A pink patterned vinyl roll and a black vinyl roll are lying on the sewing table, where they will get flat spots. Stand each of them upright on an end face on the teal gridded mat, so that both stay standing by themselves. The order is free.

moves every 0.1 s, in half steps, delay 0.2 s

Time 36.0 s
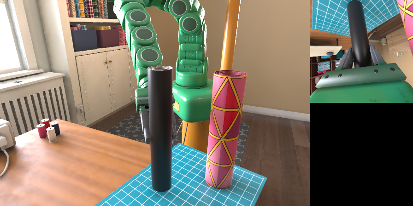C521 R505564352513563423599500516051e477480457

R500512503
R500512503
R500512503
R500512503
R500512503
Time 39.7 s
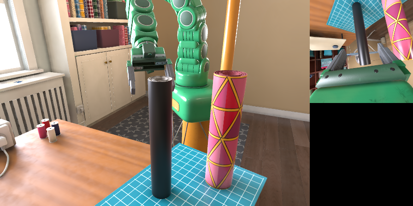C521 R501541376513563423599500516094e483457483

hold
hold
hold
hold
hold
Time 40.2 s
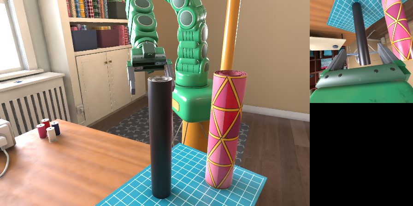C521 R501541376513563423599500517094e482457483

hold
hold
hold
hold
hold
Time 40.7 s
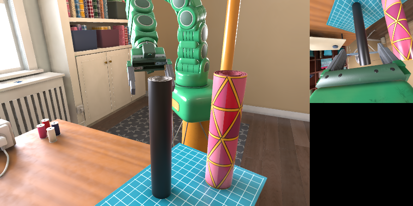C521 R501541376513563423599500516094e482457483

hold
hold
hold
hold
hold
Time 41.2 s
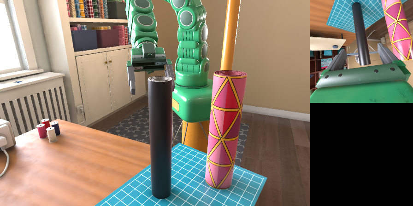C521 R501541376513563423599500516094e482457483

hold
hold
hold
hold
hold
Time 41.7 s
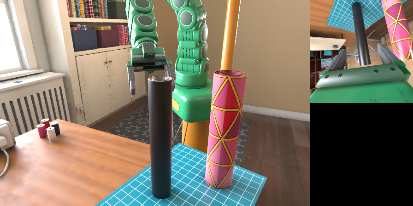C521 R501541376513563423599500517094e482457483

done
